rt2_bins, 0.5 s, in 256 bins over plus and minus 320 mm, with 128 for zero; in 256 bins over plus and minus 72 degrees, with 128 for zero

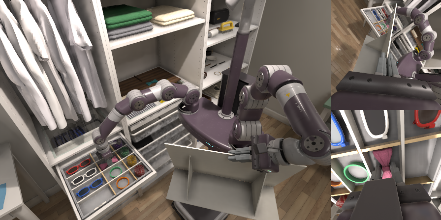R 577 -307 19, -1 0 -100, 1 -100 0, 30. L 329 286 461, 23 -72 -65, -70 -59 41, 7. Base. Camera 717 458 959, -47 -62 -63, -78 62 -4

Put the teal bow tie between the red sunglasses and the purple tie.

0 112 124 157 128 125 112 174 128 128 128 128 128 128 255 128 128 128
